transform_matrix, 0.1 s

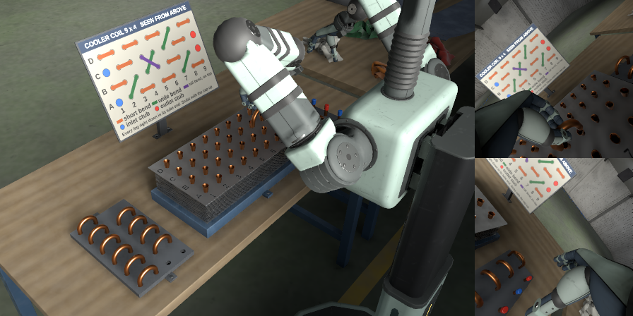R 466 -379 1116, 0 1 -100, 100 1 0, 81, tips 13 -10 103, 18 89 104, 3 90 105, -11 90 102. L 438 -6 1105, 1 -18 -98, -100 0 -1, 6, tips 11 -16 106, 17 -35 97, 4 -35 95, -8 -27 57. Base. Camera -271 883 1838, 51 -59 -63, -75 -66 0
right matrix: -0.008 1.000 0.003 0.466 1.000 0.008 0.006 -0.379 0.006 0.003 -1.000 1.116; gripper: 0.081; thumb: 0.013 -0.010 0.103; index: 0.018 0.089 0.104; middle: 0.003 0.090 0.105; ring: -0.011 0.090 0.102
left matrix: -0.003 -1.000 0.012 0.438 -0.984 0.001 -0.177 -0.006 0.177 -0.012 -0.984 1.105; gripper: 0.006; thumb: 0.011 -0.016 0.106; index: 0.017 -0.035 0.097; middle: 0.004 -0.035 0.095; ring: -0.008 -0.027 0.057
base: 0.000 0.000 0.000

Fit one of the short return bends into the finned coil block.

right matrix: -0.008 1.000 0.003 0.466 1.000 0.008 0.005 -0.379 0.005 0.003 -1.000 1.116
left matrix: -0.004 -1.000 0.014 0.434 -0.984 0.002 -0.180 -0.062 0.180 -0.014 -0.984 1.098; gripper: 0.000; thumb: 0.010 -0.023 0.105; index: 0.017 -0.032 0.095; middle: 0.005 -0.032 0.092
